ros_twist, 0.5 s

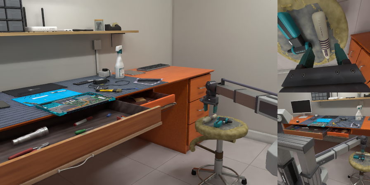R 688 -387 574, 0 0 -100, 100 -1 0, 60. Base. Camera -113 1282 1147, 65 -72 -24, -75 -67 -2

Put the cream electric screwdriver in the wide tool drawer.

twist: {linear: {x: 0.000, y: 0.000, z: -0.093}, angular: {x: 0.00, y: 0.00, z: 0.00}}
gripper: {position: 0.060}
cmd_vel: {linear: {x: 0.000, y: 0.000}, angular: {z: 0.000}}
